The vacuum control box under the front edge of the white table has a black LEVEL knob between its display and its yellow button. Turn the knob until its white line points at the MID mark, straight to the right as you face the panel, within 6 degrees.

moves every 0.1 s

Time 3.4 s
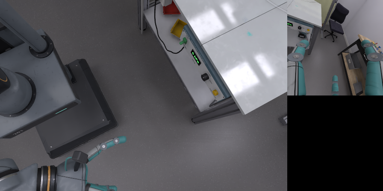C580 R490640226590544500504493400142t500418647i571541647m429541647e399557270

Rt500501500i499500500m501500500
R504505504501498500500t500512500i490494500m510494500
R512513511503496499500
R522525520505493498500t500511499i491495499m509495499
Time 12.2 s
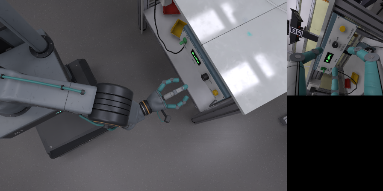C580 R542718296588500547495599509074t500455647i539523646m461522647e482639267

hold
hold
hold
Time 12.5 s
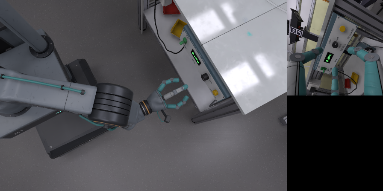C580 R542718296588500547495599509074t500455647i539523646m461522647e482639267

hold
hold
hold
hold
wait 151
done
